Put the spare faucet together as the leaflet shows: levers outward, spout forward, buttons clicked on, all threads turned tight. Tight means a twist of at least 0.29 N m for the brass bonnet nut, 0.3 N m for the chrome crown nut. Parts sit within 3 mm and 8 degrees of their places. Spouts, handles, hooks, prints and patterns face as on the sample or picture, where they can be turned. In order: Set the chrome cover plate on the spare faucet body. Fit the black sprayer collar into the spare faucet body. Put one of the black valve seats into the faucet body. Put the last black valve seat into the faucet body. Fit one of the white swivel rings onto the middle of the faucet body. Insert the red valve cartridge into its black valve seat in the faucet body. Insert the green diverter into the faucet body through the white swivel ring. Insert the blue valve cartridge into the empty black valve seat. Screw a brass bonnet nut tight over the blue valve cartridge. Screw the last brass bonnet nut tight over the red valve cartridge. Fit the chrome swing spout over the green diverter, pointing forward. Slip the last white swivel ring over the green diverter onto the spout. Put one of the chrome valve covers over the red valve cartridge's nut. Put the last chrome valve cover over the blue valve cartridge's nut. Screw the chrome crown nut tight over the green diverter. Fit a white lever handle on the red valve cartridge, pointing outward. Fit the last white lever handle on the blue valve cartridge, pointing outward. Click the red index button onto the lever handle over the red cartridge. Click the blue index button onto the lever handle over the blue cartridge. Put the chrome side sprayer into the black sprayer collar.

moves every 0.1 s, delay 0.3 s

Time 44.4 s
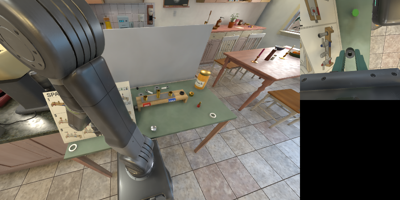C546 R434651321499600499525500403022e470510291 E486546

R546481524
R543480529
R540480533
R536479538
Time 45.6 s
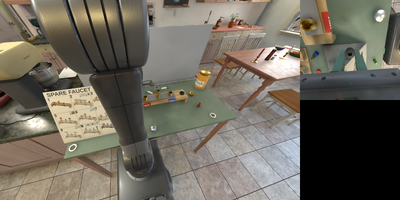C546 R484623362499600500525500403021e487508289 E486546

R510517542
R506523527
R503524512
R501516502
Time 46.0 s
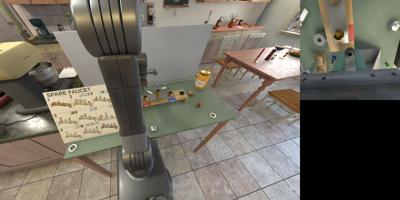C546 R489621384500600499525499403021e485511307 E486546

R500508499
hold
hold
hold
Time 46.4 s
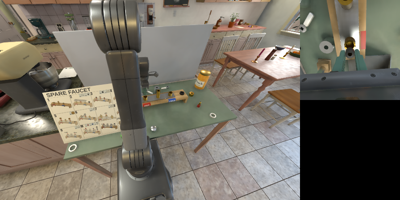C546 R491629391500600499525499403021e484514319 E486546

hold
hold
R499499498
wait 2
R500500499
hold
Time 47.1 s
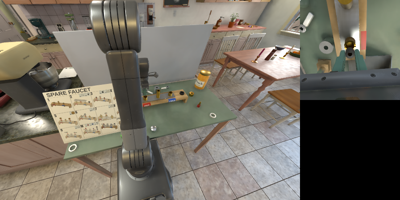C546 R491630391500600500525500403021e484514319 E486546

R500501499
R502506499
R504511500
R504512500
R503508500
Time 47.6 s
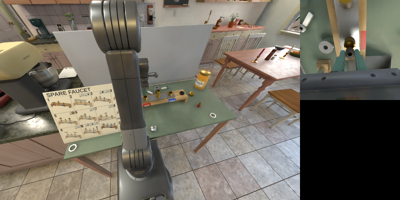C546 R491631391500600500525500403021e484514319 E486546

R501504500
R500502499
hold
R500501499
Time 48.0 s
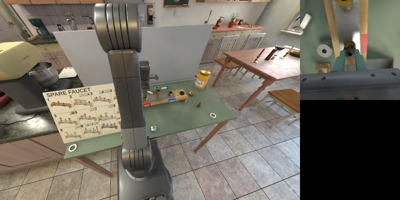C546 R492635391500600500525500403021e484515322 E486546

R500502499
R500502499
R500501499
hold
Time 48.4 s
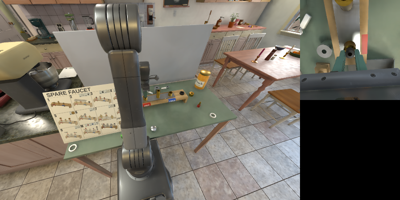C546 R492636392500600500525500403021e484516323 E486546

hold
R500501499
R500502499
R500503499
R500503499
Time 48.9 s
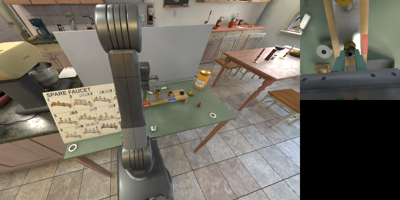C546 R492637392500600500525500403021e484516323 E486546

hold
hold
hold
R500500499500500500513
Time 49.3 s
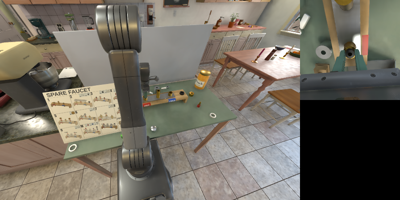C546 R492638392500600500525500403021e484516324 E486546

hold
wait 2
R499494501500502500500
R496486506500505501500
R492485516500512502500
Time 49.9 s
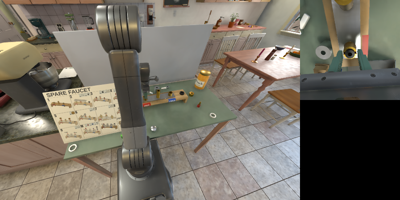C546 R492638392500600500525500403034e484516324 E486546

R487492528499520504500
R484500534500525505500
R485505533500527505500
R486505529501527506500
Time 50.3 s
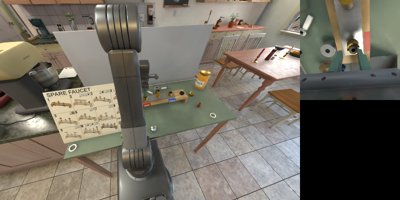C546 R490634395498600500516500401034e483516324 E486546

R487506528502527506500
R488506527503527505500
R488507526503527505500
R488506526503527505500
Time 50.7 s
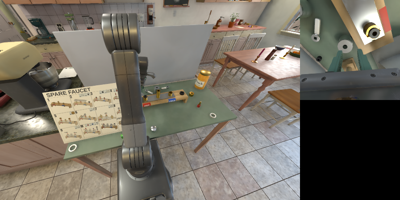C546 R484635409491600502477499403034e482521334 E486546

R489507526504527504500
R489508527504527504500
R488508528505527504500
R488509529505526503500
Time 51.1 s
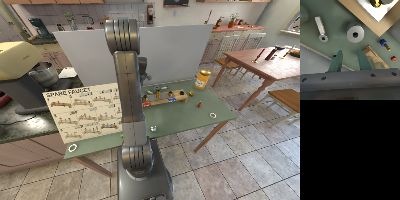C546 R479638421486599510441500419034e481525341 E486546

R488511531505525502500
R489513528504522502500
R491514523504518502500
R495511515503512501500
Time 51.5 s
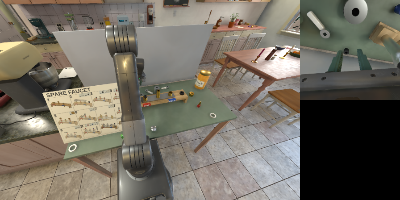C546 R474642432487597520417500445034e477529347 E486546

R498507507
R499503501501502500500
hold
hold
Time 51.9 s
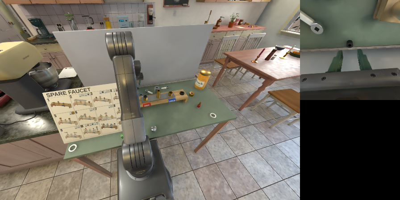C546 R470648444492595529404500473034e474535353 E486546

hold
R500506501
R500514504
R499522506
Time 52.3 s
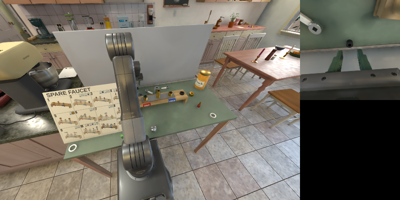C546 R470649444493595530403500475034e473536354 E486546

R499525507500500501500
R499521506
R499515504
R499509501
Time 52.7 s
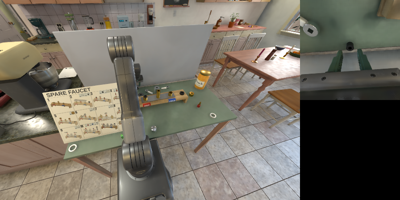C546 R470656446493595530403500475034e472539357 E486546

R499505501
R500502500
hold
hold
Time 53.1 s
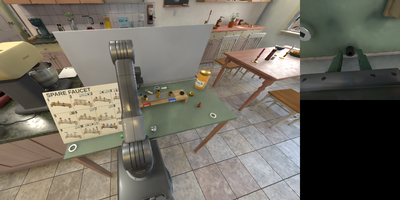C546 R469662448492595530403500475034e472544362 E486546

hold
R500499499500500500466
hold
hold
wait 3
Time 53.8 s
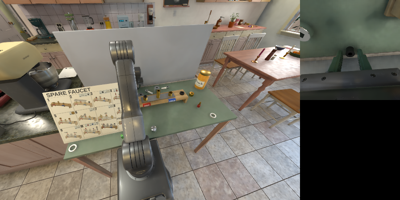C546 R469663449492595530403500475034e472544362 E486546

R501494497
R504483493
R514473485
R529470478
R540472474
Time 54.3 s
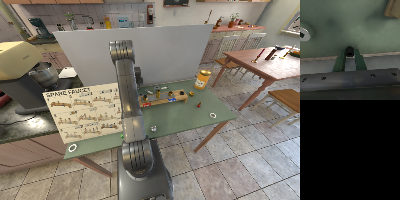C546 R469662448492595530403500475021e472544362 E486546

R544476473
R545479473
R546480473
R546481473
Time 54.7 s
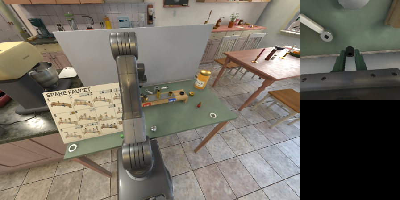C546 R480651440492595530403499475021e478534353 E486546

R546482473500500499500
R546482473
R547482472
R547482473
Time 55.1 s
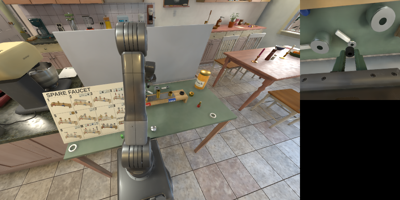C546 R497643431492595530403499475021e488526343 E486546

R546483473
R545484473
R544486473
R539490477
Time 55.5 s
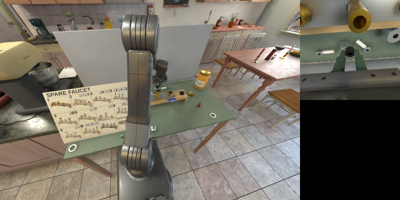C546 R520635418492595530403500475021e497520333 E486546

R531496482
R520500488
R509502494
R502502498
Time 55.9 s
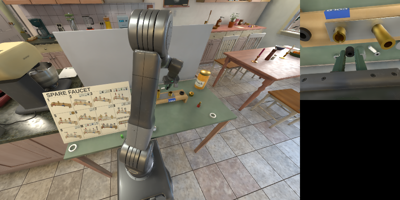C546 R538629408492595530403500475021e503518326 E486546

hold
R499500499
hold
hold
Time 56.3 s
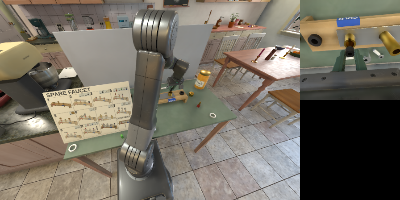C546 R544630404492595530403500475021e506518326 E486546

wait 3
R498499499
hold
R499499499
hold
R499500499
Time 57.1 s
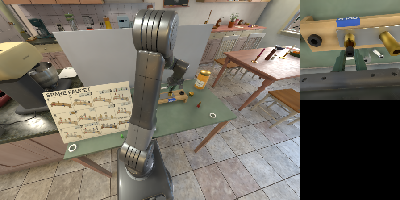C546 R544630404492595530403500475021e506518326 E486546

R499505499
R499511499
R499511499
R499507499
R499504499
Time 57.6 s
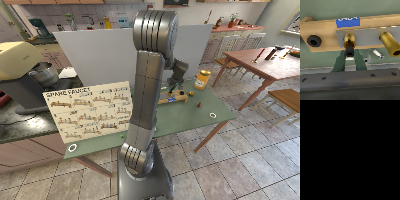C546 R544631404492595530403500475021e506518326 E486546

R499502499
R499501499
hold
R499501499
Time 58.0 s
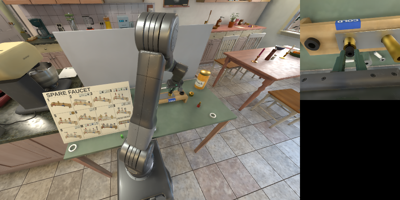C546 R544635405492595530403500475021e507519328 E486546

R499502499
hold
hold
hold
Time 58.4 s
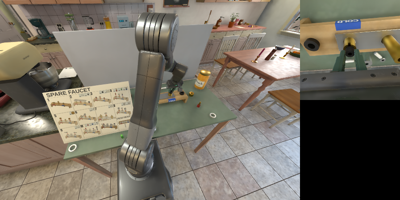C546 R544636405492595530403500475021e507520329 E486546

R500500499
R500501499
R499502499
R499502499
R499501499
hold
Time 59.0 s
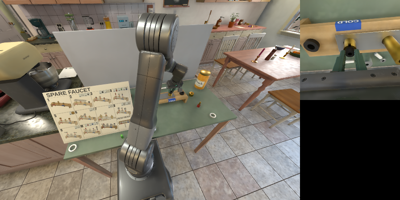C546 R544636405492595530403500475021e507520329 E486546

hold
R499499499500500500535
hold
hold
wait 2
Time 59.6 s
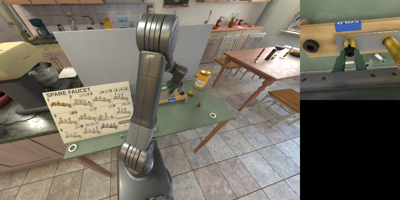C546 R544637405492595530403500475021e507520330 E486546

hold
hold
hold
R502495497
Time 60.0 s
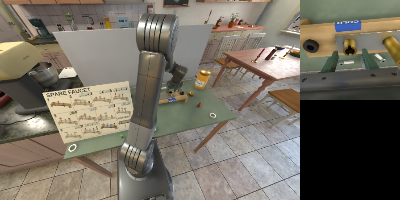C546 R544637405492595530403500475056e507520330 E486546

R508486494499500500500
R520483489498500499500
R536490482497500499500
R547498477496500499500
R550504475495500499500
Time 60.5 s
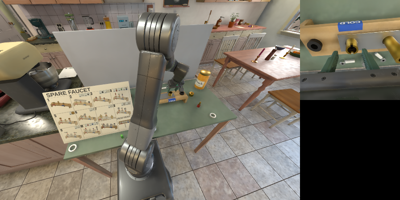C546 R547634403492595529403500475056e507520328 E486546

R550507475495500498500
R549508475494500498500
R549508475494500498500
R549509475494500498500
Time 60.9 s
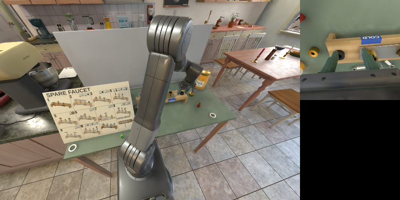C546 R566633394494597523403500475056e515521327 E486546

R549509475493500498500
R549509475493500498500
R549509475494500498500
R549509475494501498500
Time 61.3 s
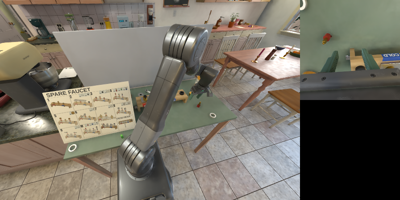C546 R588637384496599514403499475056e527526329 E486546

R547511476495501498500
R545512478496500498500
R539513481496500498500
R529513485
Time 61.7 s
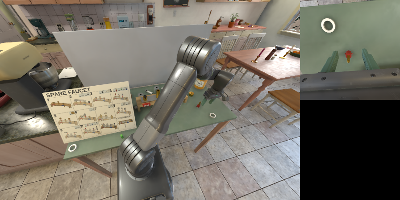C546 R609642373498600505403499475056e539534331 E486546

R517511490498500499500
R508506495
R502503499
hold
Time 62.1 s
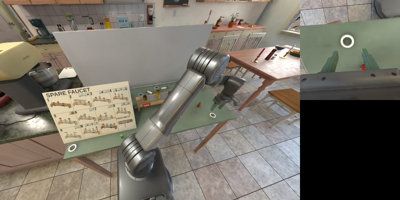C546 R624647366499600501403499475056e550542331 E486546

hold
hold
R498504500
R498509499
R499513499
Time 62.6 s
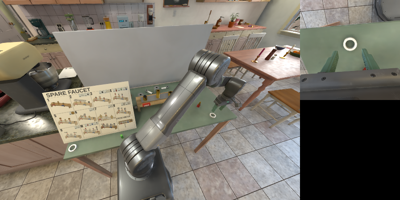C546 R626649365500600500403500475056e552544332 E486546

R500516500
R499522500
R498526499
R498522499
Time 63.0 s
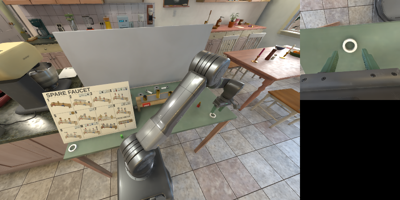C546 R626652365500600500403500475056e553546332 E486546

R499515500501500499500
R499509500
R499506499
hold
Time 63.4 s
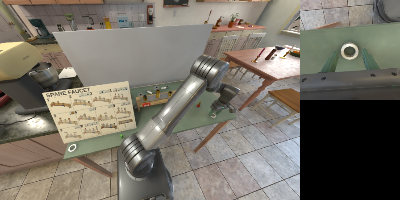C546 R626663365500600500403500475056e556550335 E486546

hold
hold
R500499500500500500460
R500499500500500500460
